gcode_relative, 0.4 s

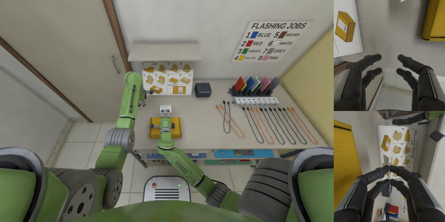R 526 10 156, 96 2 -27, 27 0 96, 0, tips 18 -6 146, 18 5 146, -18 6 146, -18 -5 146. L 632 174 141, 23 1 -97, -97 -1 -23, 35, tips 18 26 147, 18 -25 146, -18 -25 146, -18 25 146. Base. Head 0 56. Camera 104 0 801, 56 0 -83, 0 -100 0

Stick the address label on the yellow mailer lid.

T1 G91 G1 X2.5 Y1.0 Z-1.9
T2 G91 G1 X2.7 Y0.9 Z-1.9 A-0.1 B0.1 C0.0 S35.0
M100 (base) -17.7 -3.3 0.0
